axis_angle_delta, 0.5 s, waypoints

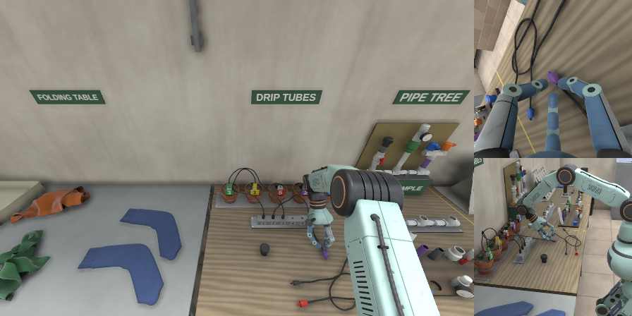R 434 -141 862, -61 -14 -78, 76 18 -62, 20, tips 0 -18 146, 16 9 147, -16 9 147. Base. Camera 60 210 1550, 82 0 -58, 0 -100 0

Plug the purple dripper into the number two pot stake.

position: -0.4 -0.1 -1.8; rotation: -0.12 -0.55 -0.83 0.2; gripper: 2.0; index: 0.0 0.0 0.0; middle: 0.0 0.0 0.0
base: 0.0 0.0 0.0
